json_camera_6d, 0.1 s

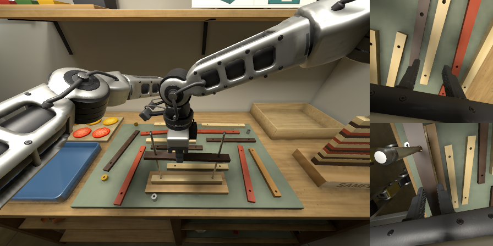R -15 95 371, 0 79 61, 1 -61 79, 23. L -51 21 596, 0 79 61, 0 -61 79, 43. Base. Head 0 38. Camera 501, 0 -79 -61
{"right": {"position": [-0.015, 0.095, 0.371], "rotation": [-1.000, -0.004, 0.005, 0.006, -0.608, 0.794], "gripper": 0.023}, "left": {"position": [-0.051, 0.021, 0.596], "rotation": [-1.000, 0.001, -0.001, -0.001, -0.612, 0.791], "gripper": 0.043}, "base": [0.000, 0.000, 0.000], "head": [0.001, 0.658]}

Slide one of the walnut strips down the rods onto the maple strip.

{"right": {"position": [-0.015, 0.137, 0.404], "rotation": [-1.000, -0.006, 0.003, 0.006, -0.610, 0.792], "gripper": 0.000}, "left": {"position": [-0.051, 0.021, 0.596], "rotation": [-1.000, 0.001, -0.001, -0.001, -0.612, 0.791], "gripper": 0.043}, "base": [0.000, 0.000, 0.000], "head": [0.001, 0.659]}
